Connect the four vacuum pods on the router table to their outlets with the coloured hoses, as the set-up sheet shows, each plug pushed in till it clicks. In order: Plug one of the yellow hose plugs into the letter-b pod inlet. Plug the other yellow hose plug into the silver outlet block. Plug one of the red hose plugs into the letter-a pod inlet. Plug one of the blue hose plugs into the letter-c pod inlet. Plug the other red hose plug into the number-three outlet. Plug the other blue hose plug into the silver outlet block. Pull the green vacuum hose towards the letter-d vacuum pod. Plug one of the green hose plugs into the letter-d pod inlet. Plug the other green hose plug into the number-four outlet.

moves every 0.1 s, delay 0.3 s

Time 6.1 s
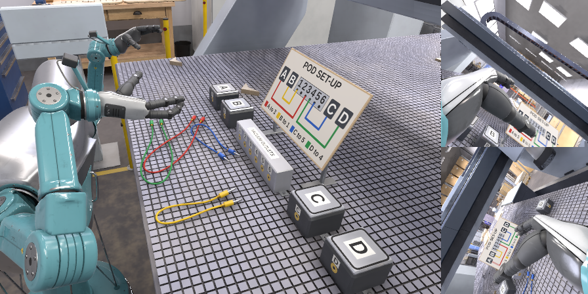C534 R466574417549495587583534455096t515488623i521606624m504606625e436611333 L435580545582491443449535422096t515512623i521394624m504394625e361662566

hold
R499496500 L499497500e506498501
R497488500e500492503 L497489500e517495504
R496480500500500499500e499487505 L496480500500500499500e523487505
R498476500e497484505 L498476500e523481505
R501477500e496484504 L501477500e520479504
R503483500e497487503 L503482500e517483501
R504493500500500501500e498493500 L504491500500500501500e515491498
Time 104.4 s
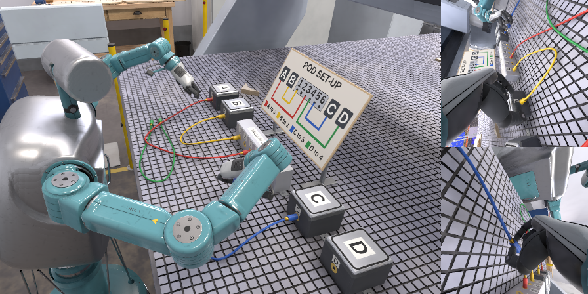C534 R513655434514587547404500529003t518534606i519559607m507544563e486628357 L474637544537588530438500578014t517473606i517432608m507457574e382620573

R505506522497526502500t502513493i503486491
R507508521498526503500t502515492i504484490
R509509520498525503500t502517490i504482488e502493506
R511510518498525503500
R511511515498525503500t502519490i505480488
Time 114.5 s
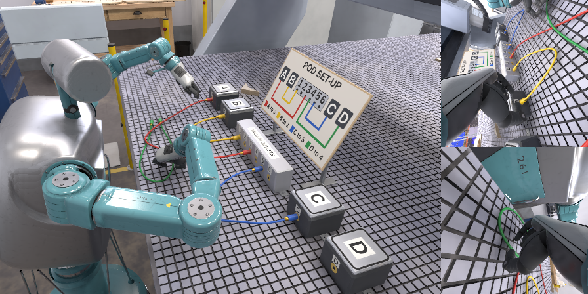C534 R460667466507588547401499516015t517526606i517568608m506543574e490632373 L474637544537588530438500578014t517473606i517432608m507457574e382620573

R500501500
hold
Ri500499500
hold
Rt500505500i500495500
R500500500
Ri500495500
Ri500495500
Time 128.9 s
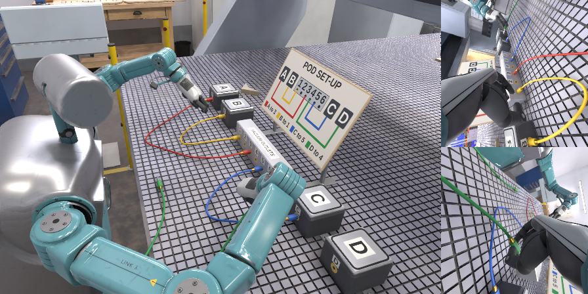C534 R527651402530590530430500571003t518534606i518559608m507545563e492623320 L483637515537588530438500578014t517473606i517432608m507457574e391621544

R518505456499512501500e484502479
R519506456499510501500e485502482
R521509458499509501500
R524512461499509501500
R530516469499508501500
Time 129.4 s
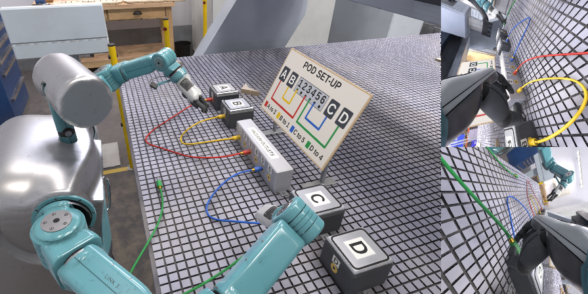C534 R537653378535591521449500586003t518534606i518559608m507545563e484624306 L483637514537588530438500578014t517473606i517432608m507457574e391620544

R533519477499507501500
R527517487499505500500t501509496i503489493
R518511494499504500500t501511495i503487492
R509505498t501512494i502486491
hold
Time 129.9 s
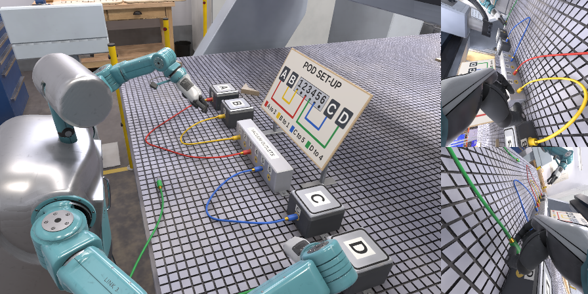C534 R551661361536592515462500592003t518534606i518559608m507545563e483626305 L483637515537588530438500578014t517473606i517432608m507457574e391620544

Rt501511495i501487492
Rt501508497i502490494
Ri499490494
hold
hold
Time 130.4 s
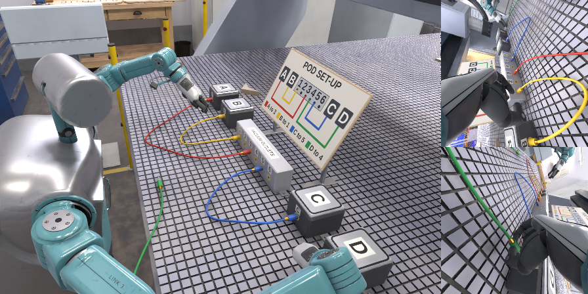C534 R555663360536592514464500593003t518534606i524557608m507545563e485627308 L483637514537588530438500578014t517473606i517432608m507457574e391620544

hold
hold
hold
R502499501500502501500
R504499502500504502500
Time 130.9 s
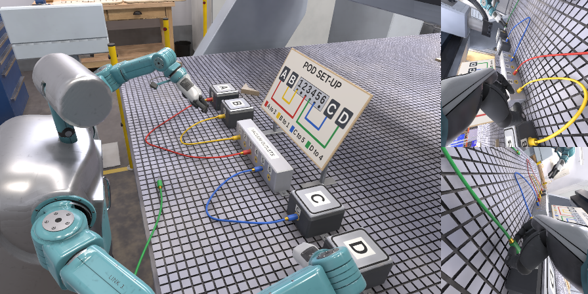C534 R555663360536592514464500593004t518533607i519558608m507545563e485627308 L483637514537588530438500578014t517473606i517432608m507457574e391620544

R505499503
R505500503500502500500
R506500502
R506500502
R505499502
R504499502
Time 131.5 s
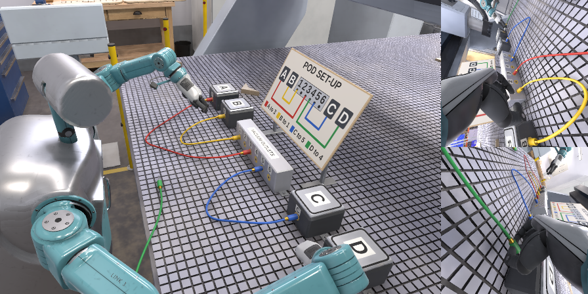C534 R557663361535593512468500595004t518533607i519558608m507545563e486627309 L483637515537588530438500578014t517473606i517432608m507457574e391620544

R504500501
R503500500
R502500500
hold
hold
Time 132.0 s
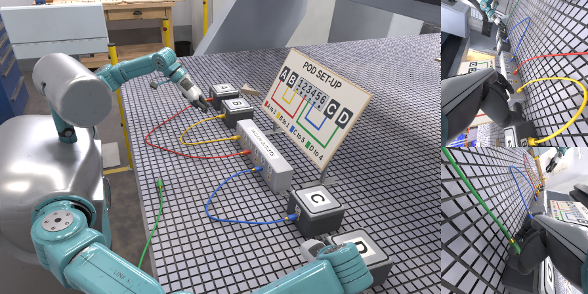C534 R559663362536593512468500595004t518533607i519558608m507545563e488627312 L483637515537588530438500578014t517473606i517432608m507457574e391620544

hold
R502500500501500498500
R504499501502500496500
R504499501t502510495i502489493
R504500502t502512494i502487491
R505500502500500499500t502514493i502485490
